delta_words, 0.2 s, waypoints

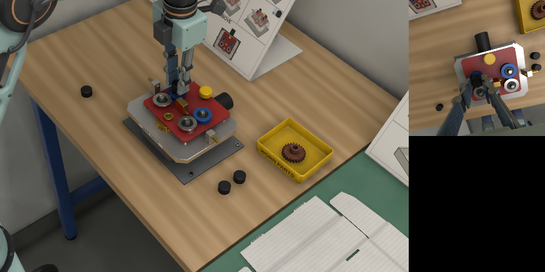R -8 813 861, 0 100 1, 65 1 -76, 25. Base. Camera 939, 4 75 66, 100 -6 0

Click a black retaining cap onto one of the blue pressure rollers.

R down 6 close 11 B500500500
